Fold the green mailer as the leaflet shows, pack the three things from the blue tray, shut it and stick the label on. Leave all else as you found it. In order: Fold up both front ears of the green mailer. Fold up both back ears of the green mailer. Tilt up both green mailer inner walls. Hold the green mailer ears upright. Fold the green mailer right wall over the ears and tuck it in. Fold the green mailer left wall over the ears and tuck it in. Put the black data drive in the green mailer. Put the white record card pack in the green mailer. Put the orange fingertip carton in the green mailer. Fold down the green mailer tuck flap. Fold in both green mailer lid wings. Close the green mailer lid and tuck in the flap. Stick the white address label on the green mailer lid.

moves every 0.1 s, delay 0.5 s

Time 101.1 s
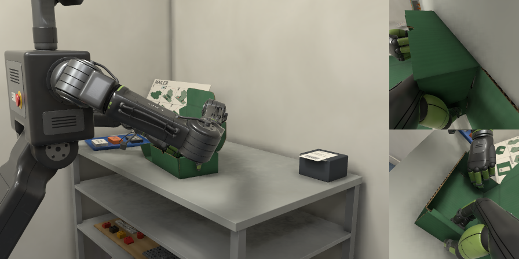C512 R503603586506600496449507586008t516533625i523556624m506556624r490543552l478541551e505560497 L484606636567559546448492585000t512461623i520448624m505450624r490458556l478458551e369571656

R502496496506501506500t505535483i498488495m500490494r500499500
R502497498502501504500m500489494
Rm499489494
Ri496487494
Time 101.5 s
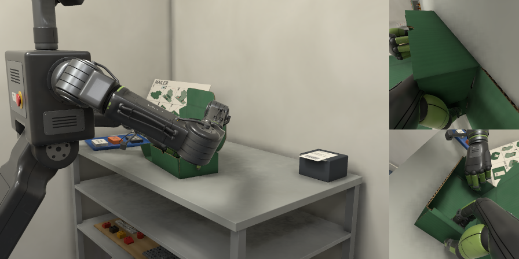C512 R503602586500600503448498586004t515535625i523554624m506554623r490544556l478541552e505561494 L484606636567559546448492585000t512461623i520448624m505450624r490458556l478458551e369571656

Ri496487494
hold
R502499498t504531486i499488495m500490495
R502504498502501502500t503526489i499491496m500492496l500500499
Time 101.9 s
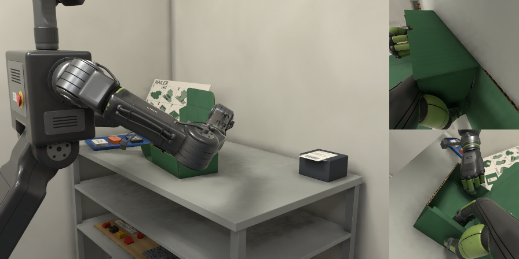C512 R503601586495599510448489585004t515535624i524554624m507554623r490544557l478542551e503562490 L484606636567559546448492585000t512461623i520448624m505450624r490458556l478458551e369571656

R502510498503501503500t503523492i499492497m500494497
R502516497503502503500t502521493i498494498m500496498e496506494
R502521497502502504500t502519493i499495498m500497498
R502522496t501519494i499497499r500499499
Rt501518494m500498499
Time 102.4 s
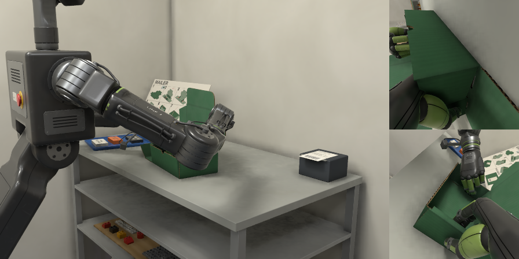C512 R503601585494599509448489585004t515535624i523554624m506554624r490544557l478542551e503562491 L484606636567559546448492585000t512461623i520448624m505450624r490458556l478458551e369571656

Ri499498499m500499499
Rt501517495
Ri500498499
Rt500516495
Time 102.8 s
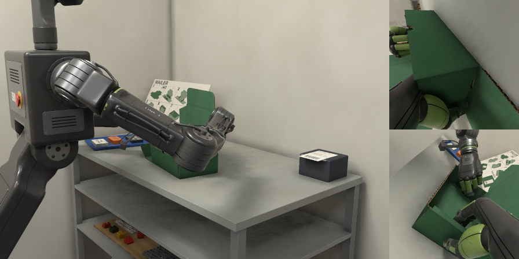C512 R503602586493599516449483584005t516533625i523553624m506553624r490545557l478542551e503563489 L484606636567559546448492585000t512461623i520448624m505450624r490458556l478458551e369571656

R502521496t501519494i500496499m499497499l501500501
R502515497497501504500t502530488i498492496m499493496r500498500
R501509497495501503500t503536483i497488494m499489494
R501503498495501502500t504536483r500498499
R501498498496501502500
R501497498i499487494r500499499
hold
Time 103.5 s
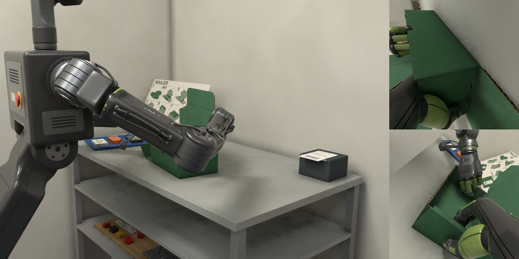C512 R503602586494599516449483584006t516533625i523554624m506554623r490545557l478542551e503563489 L484606636567559546448492585000t512461623i520448624m505450624r490458556l478458551e369571656

Ri498487494
hold
hold
R501505498501501502500t503528488i498490496m499491496
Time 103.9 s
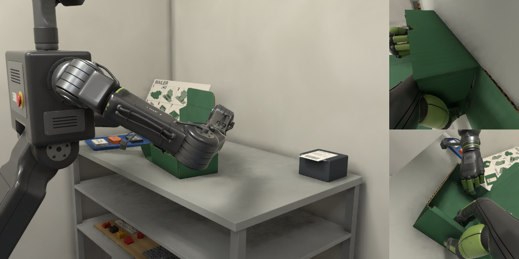C512 R503601586494599510448489585003t515535625i522554624m506554623r490544557l478542551e504562490 L484606636567559546448492585000t512461623i520449624m505450624r490458556l478458551e369571656

R501511498502501503500t502524491i498492497m499493497
R501516497503501503500t502522492i499493497m499495497
R501521497502501503500t501520493i499495498m499496498
R501522497t501519493i499496498m500497498
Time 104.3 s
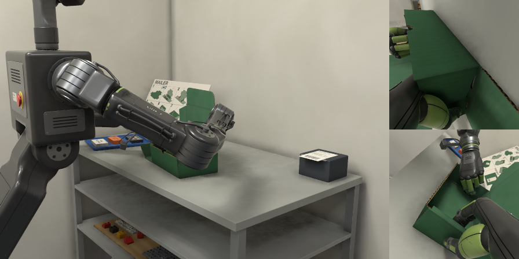C512 R503601586494599510449488585003t516535625i523554624m506554624r490544557l478542551e504562490 L484606636567559546448492585000t512461623i520449624m505450624r490458556l478458551e369571656

Rt500518494i499497499m500498499l500500499
Rt500517494
Rt500517495m500499499
Rt500516495i500498499
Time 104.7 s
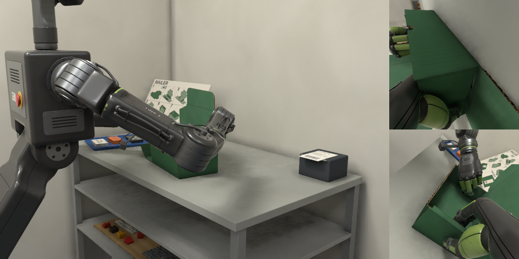C512 R503602586493599515449483584004t516534625i523553624m506553623r490545557l478542551e503563489 L484606636567559546448492585000t512461623i520449624m505450624r490458556l478458551e369571656

hold
R501521497t500512497m500499500
R500517497497501504500t500504499i500499500r500499500
R500512497495502503500t500499500i500501500m500501500r500500501
R499508498495502502500t500497500i500503500m500503500
R498503498496502502500t500499500i499500500m500501500
R498499498496501501500t500498500i500502500m500502500
R498495499496501500500t500497499i500506500m500505500r500498502l500499501
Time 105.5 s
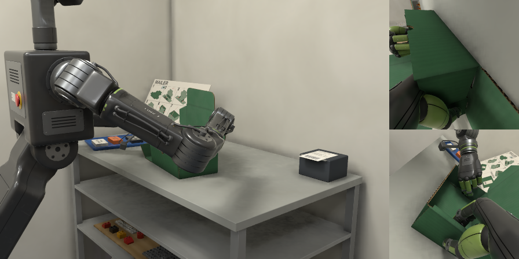C512 R503602586494598516449483584006t517533625i523554624m506554623r490544557l478542550e503564489 L484606636567559546448492585000t512461623i520449624m505450624r490458556l478458551e369571656

R498495500t499498500i500507501m500507501r500498503l500499503
Rt499499499i500507500m500507501r500496505l501498506
Ri500503501m500505502r500499504l500500504
Rt499501500m500502501l500500502
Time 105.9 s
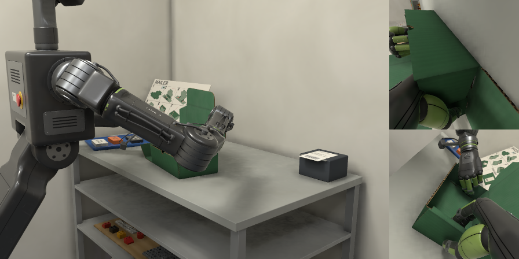C512 R503602586494599512451487586010t516531625i523556624m506556624r490545557l478542550e503563489 L484606636567559546448492585000t512461623i520449624m505450624r490458556l478458551e369571656

Rm500499500r500500502l500500502
Rt500498500i500502499m500501499r500500502
R500501502498500499500
R499502504497500498500t500495500i500505500m500504500r500500502l501500502
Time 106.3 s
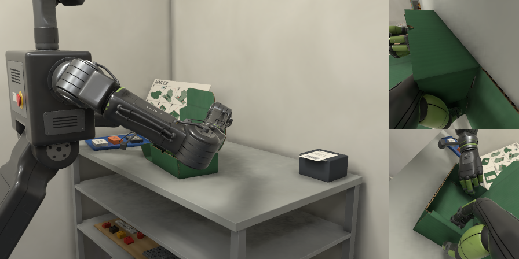C512 R502600585494599508452490587020t516528625i523564625m506564625r490542560l478540554e504562490 L484606636567559546448492585000t512461623i520449624m505450624r490458556l478458551e369571656

R499502505496500498500i500503500r500499501
R499501504496500498500t500495500i500505500m500505500
R499502504496500498500i500503500r500499501l500500501
R499503504496500498500t500495500i500505500m500505500r500499502
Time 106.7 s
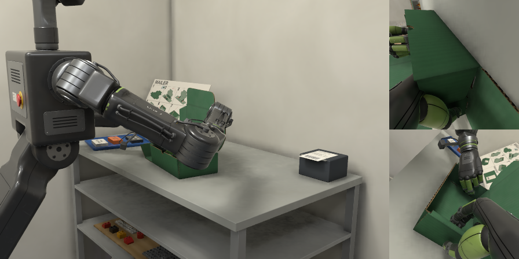C512 R502600585494599508452490587021t515529625i523565626m506566625r490541564l478540557e504562490 L484606636567559546448492585000t512461623i520448624m505450624r490458556l478458551e369571656

R499503504496500498500
R499503504496499498500t500495500i500505500m500505500r500500503
R499503504496499498500
R499503504496500498500t500495500i500505500m500505500r500500502
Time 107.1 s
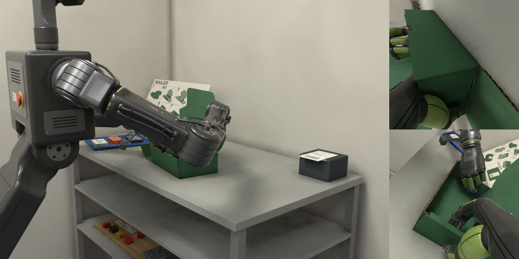C512 R502601586497600503452496587031t515524625i523570625m506570625r490541565l479540559e505561493 L484606636567559546448492585000t512461623i520448624m505450624r490458556l478458551e369571656

R499502504496500498500t500496500 L498512501
R500501504496500498500t500495500i500505500m500505500 L499509501
R500501504496500497500t500496500m500503500r500500499 L499505500
R498501503496500497500t500495500i500505500m500504500 L499503500t505476490i500510496m500510495
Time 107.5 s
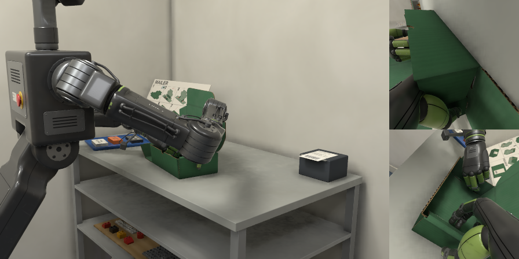C512 R502601587501600498451502587041t515519624i523575625m506575625r490540566l478539559e505560496 L484606636567559546448492585000t512461623i520449624m505450624r490458556l478458551e369571656

R498501503497500498500m500503500 L500503500t501492497i500503498m500504498
R498501502497500498500t500495500i500504500m500505500 Lt499501500i500499500m500499500
R498502502497500498500t500496500i500503500 L499503500t499503500i499497500m500497500
R499503503497500498500t500496500 Lt500504500i499495500m500495500
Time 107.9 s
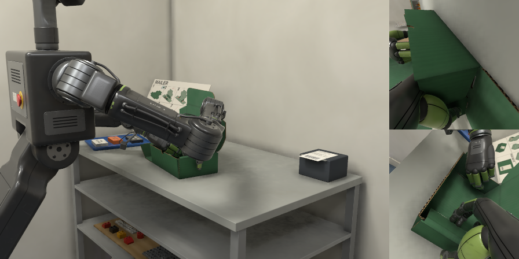C512 R502602589504600491451509587052t515514624i524581625m506581625r490540567l478539559e506559500 L484606636566559546448492585000t512461623i520448624m505450624r490458556l478458551e369571656

R499505502497500499500 Lt502510500i500487501m500485500r500500503l501502502
R499507500498500499500r500501500 Lt503511500i502489501m500487501r500501504l501503503
R499510500e500500501 Lt503510500i503492501r500502507l500501504
R499511499t501502500 Lt503506500r500500504l500501503
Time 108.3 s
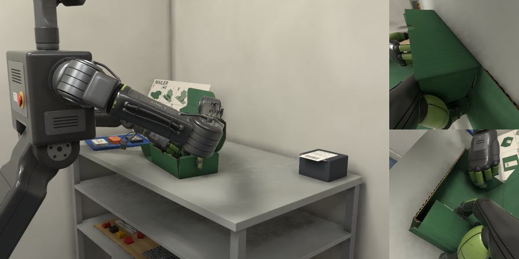C512 R501603590507599486452516586062t515508624i524586625m506585625r490540566l478539559e506558504 L484606636566559546448491585000t512463624i521448624m505449624r490458556l478458551e369571656

R499508498 Lt501500500r500500504
Rt501504500 Lt500497500r500500502l500500502
L501502500m501500500r500500502l500500502
Rt501504501i500501501r500500503 Lr500500502
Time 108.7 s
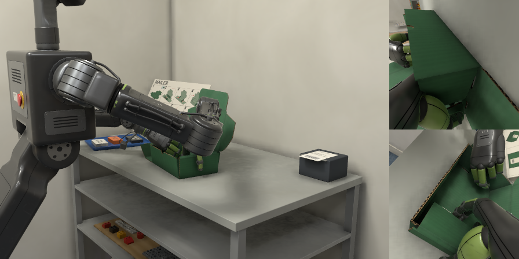C512 R501605591510598482452520585069t515503624i524588625m506588625r490540565l478539559e506558506 L484606636566559546448491585020t514472624i521437625m506437624r490458558l479460553e369571656

Rm500501501 Ll501500502
Rt500504501 Lt499499501r500501501
R499508498i500502500r500499503 L499500501501501498500l501500502
Rt500505501r500499504 L497499502502502497500
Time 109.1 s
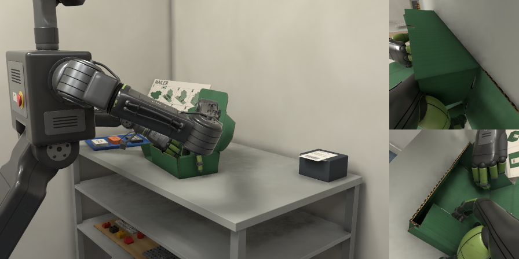C512 R501606591510598483452520585069t515503624i524587625m507588625r490541564l478539559e506558506 L484606636566559546448491585026t516476624i523434625m506434625r490459564l478461556e369571656

Ri500503500 L497498503503503496500
Rt501505500m500501499r500499504 L497498503502503496500
Rt501503500m500499499r500499502
Rt500506500i500499499m500496499r499500500l501500499
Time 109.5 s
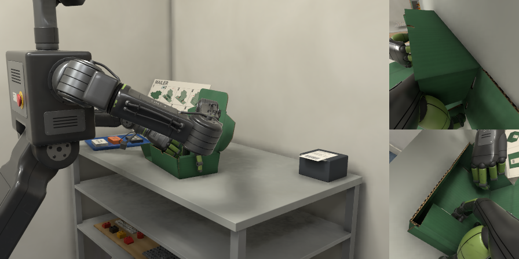C512 R501606591510598483452519585068t515504624i524587626m507588626r490541564l478539559e506558506 L484606636566559546448492585024t515474624i523434625m507434625r490459566l479461559e369571656

Rt500510500i500496500m500494500r500500497l501500497
Rt500508500i500497500m500496500 Lt500498499i501504500m500504500
Rt500505500i500499500m500500501r500500497
Rt500501501m500502500r500500497l500500498 Lt500499500i500505500m500504500
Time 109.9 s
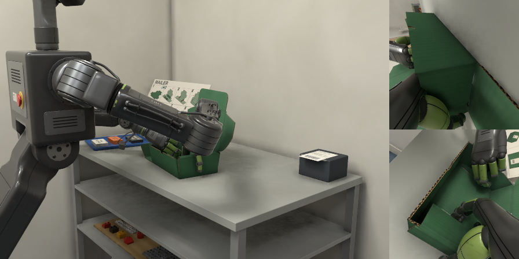C512 R501606591510598484452519585067t515505624i524587626m507588625r490540565l478539559e506558506 L483605637570555545451492587024t515473625i523434625m507434625r490460566l479461560e367569657

Rt500500501i500501500m500503500r500501498l500500498 Lt500501500i500505500m500504500
Rt500500501 Li500505500m500504500
Rt500501500r500500501l500500501 Li500505500m500504500
Rt500501500m500501500r500499502 Li500505500m500505500
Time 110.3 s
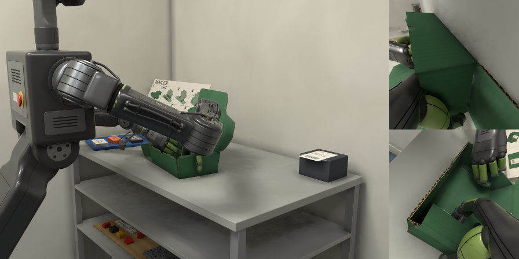C512 R501606591510598484452519585062t515508624i523587625m506583625r490541563l479540557e506558506 L483605637570555545451492587021t515472624i524436625m507436625r490460566l479461560e366569657

Ri500501500r500499503 Li500505500m500505500
Rt500501500l501500502 Li500506500m500505500
Rt500501500m500501500 Lm500505500
Rr500500503 Lt501489498i498504498m499503498r500500499l500500499
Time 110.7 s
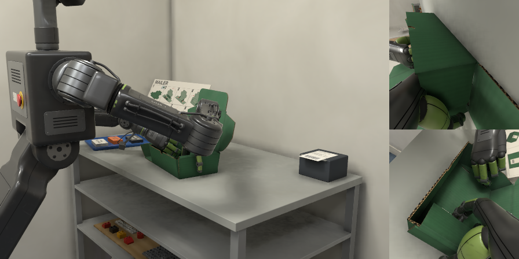C512 R501606591509598484452519586067t515504624i523587625m507586625r490542560l479540555e506558506 L483605637570555545451492587016t515473624i524442625m507441625r490460566l479461560e366569657

Rl500500501 Lt502477493i497508495m499507495r500500497l500500497
Lt504468487i496512493m499511492
Li497513493r500500497l501500497
Rt500501500i500502500 Lt503475489i497516493m498511494r500500497l501499497
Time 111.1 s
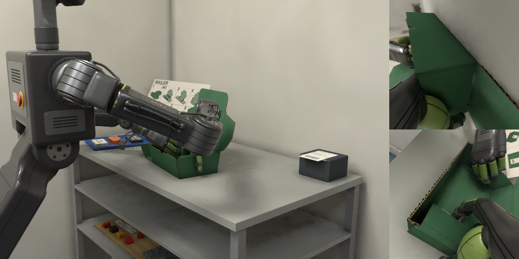C512 R501606591509598484452519586068t515504624i523587625m507586625r490541562l479540557e506558506 L483605637570555545451492587010t515473624i524448626m507447625r490460566l479461560e366569657

hold
Lr500500497l500500498
Lt502474488i496514493l500500498
Lr500499497l500500498
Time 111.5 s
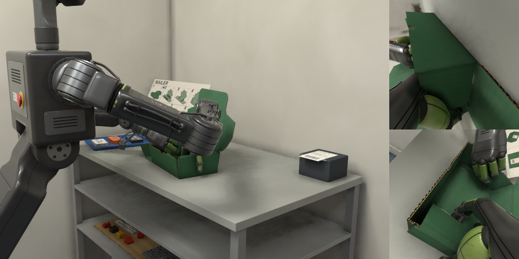C512 R501606591509598484452519586068t515503624i523587625m507587625r490541563l479539558e506558506 L483605637570555545451492587000t516463622i520450624m507451622r490460563l479461557e367569657

hold
Rr500499502 L498504500500501502500
L498506500499501503500i495513493r500499498l500499499
L498507500499500503500
L497509500499499504500
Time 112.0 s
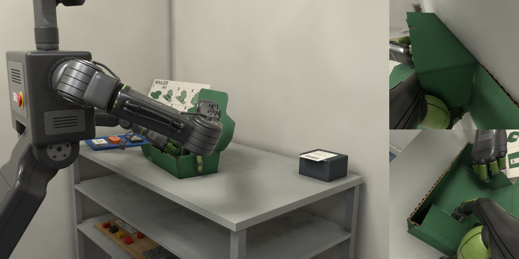C512 R501606591509598484452519586068t515503624i523587625m507587625r490541563l479539558e506558506 L483605637571554545451492587000t517464623i524452624m508452623r490460559l479460553e366569657

L497510500498500504500t502472488r499499499l500499499
L497509500498500503500i494511494
hold
L498508500500500502500
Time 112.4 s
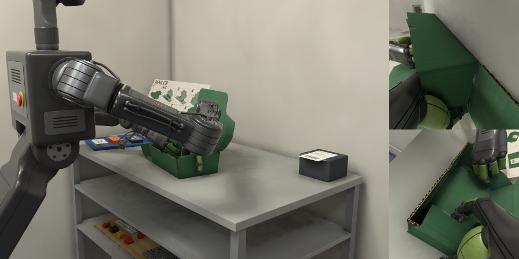C512 R501606591509598484452519586068t515503624i523587625m507587625r490540564l479539558e506558506 L483605637570556544452492587000t516465623i525453624m507452622r490459557l479460552e367569657

hold
Lt504472487m498508495r500499500
hold
R500506498500500500500
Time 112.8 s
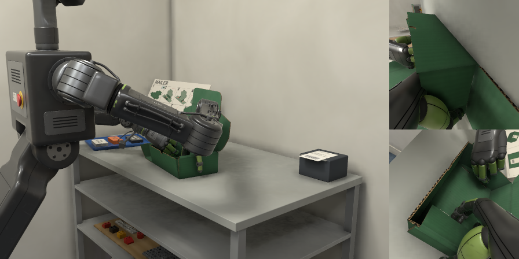C512 R501606591509598484452519586068t515503624i523587625m506587625r490540564l479539558e506558506 L483606637568559543451492587000t516465623i526453624m507453622r490458556l478458551e368568658

R501503497505500503500 Li493512494m502508496
R501500496511500507500
R501497496514500508500
R501496496514500508500t500502500m500501500r500500502l500500501 Li493513493
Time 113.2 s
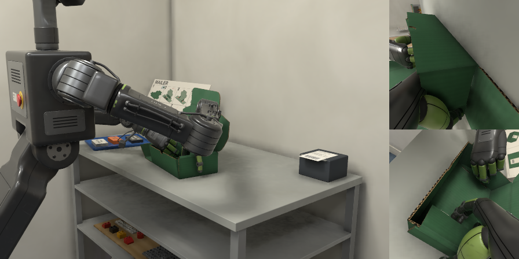C512 R501606591509598484452519586068t515503624i523587625m506587625r490540564l479539558e506558506 L483606636567560543451492587000t516465623i526453624m504453622r490457556l478458551e368568658

R501496496513501507500
R501497496511501506500t500503500i500498500m500499500
R501497496508501505500t501509500i500495500m500496500r500499499
R502497496506501504500t501516500i500491501m500492500r500500497l501500498 Li496515492m502510495
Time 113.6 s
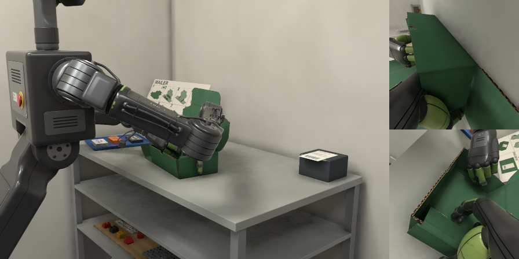C512 R501606591503600495451506587069t515504624i523588625m507587625r490541565l479540558e505560502 L483606636567561543451492587000t515465623i526453624m503453622r490457556l478458551e368568658

R502497495504501503500t502526498i499487500m500488499
R502496495503501502500t502526497m500490498r500500497l501500497
R502495496504501502500t502529495i499491499m499491498r500500497 Lm498508496
R502495496504501502500t501522497i500498500m500499500r500500497l501500498
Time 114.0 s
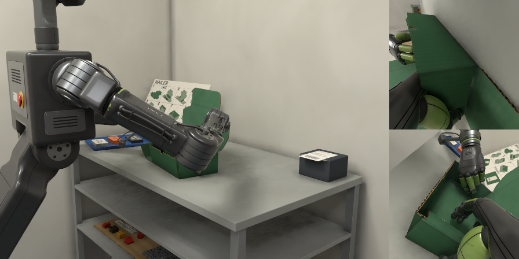C512 R500604591493599512451486586066t515506624i523588625m507587625r490541567l478539559e503564494 L482606636567561543452492587000t515464623i522452624m502452622r490457556l478458551e368568658

R502494496504501502500t501526495i500494499m500494500r500500497l500500498
R502494496504501503500t501520497i500498500m500498501r500500497l500500498 Li495515492m502510494
R501494496504501503500t501523495i500496499m500496499r500500497l500500498
R501495497504501503500t499503500i501505501m500504502r500495503l500500504
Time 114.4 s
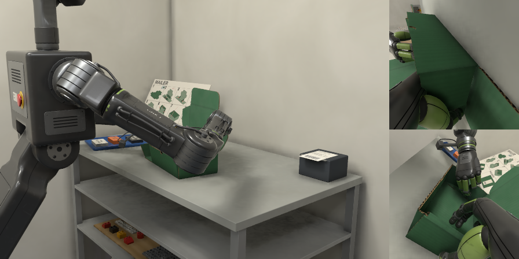C512 R500603590490598517451480585047t515512625i523574625m506575623r490544566l479540557e502565491 L483606636567561543452492587000t516465623i524452624m508452623r490457556l478458551e368568658

R501496498t499503500i502506501r501494504
Rr501494503l500500504
Rt499505500i500501500r501496500l500500502
Rm500501500r500496499
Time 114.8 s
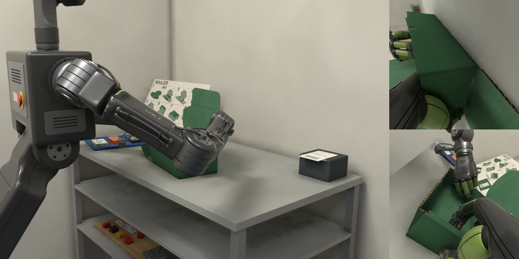C512 R501602589488597521452476584038t516517624i523570625m506570624r489546564l479539554e502565489 L483607636567561543452492587000t515465623i523452624m503452623r490457556l478458551e368568658

Rt500507500r500497498
Rt500508499i500499500r500497497
R501502498500501500500t500505499i500495500m500495500r500499497
R501502496501501499500t500503499r500500498
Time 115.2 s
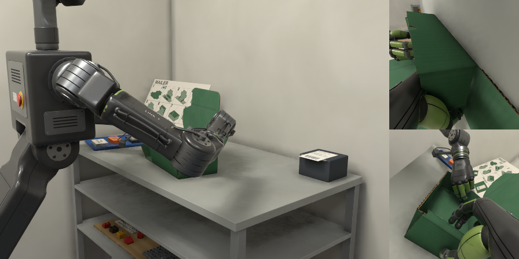C512 R501600589486596524452473584044t515516625i524576626m506574625r490541568l479539559e501566488 L483607636567561543452492587000t514465623i522452624m504452623r490457556l478458551e368568658

R502502494502501499500i500500499m500500499
R502503492501502499500t501517497i499495499m500496498r500500497l500500499 Lm501511493
R503503492501502498500t502529493i499489497m500490496r500500497l500500497
R503503491501502498500t503534490i498483496m499484495r500500497l501500497
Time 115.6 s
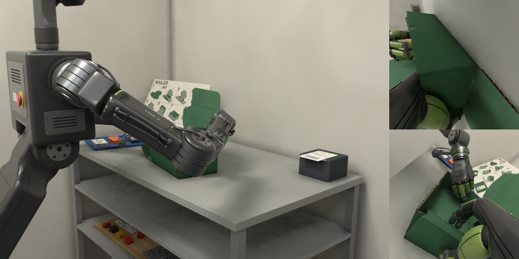C512 R501600589487596524452473584044t515515625i524575625m506575625r490540568l479539559e501566488 L482607636567561543452492587000t514465623i522452624m504452623r490457556l478458551e368568658

R501503493502501498500t502527491r500500497 Lm499509495
R500502496t502524491i498482495m499483494l501501498
R500501497499500499500t502523492i499481495r500500497l501500498
R500501498495501497500r500500497l500500498 Lm498508495
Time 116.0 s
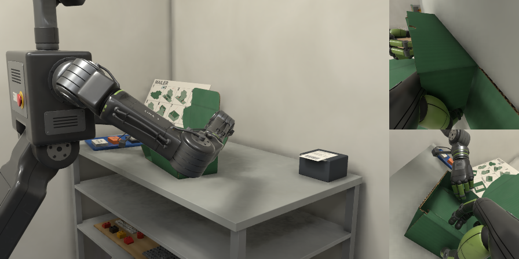C512 R501600588490596526453473584036t515521624i523572625m506572625r490541566l479539559e501566486 L482607637567561543452492587000t515465623i522452624m505452623r490457556l478458551e368568658

R500502498492501494500l500500498
R500502498490500492500t503524491r500501497l500500498
R499503498489500492500
R499505498488500492500t502525491i498484495r500501497l500501498
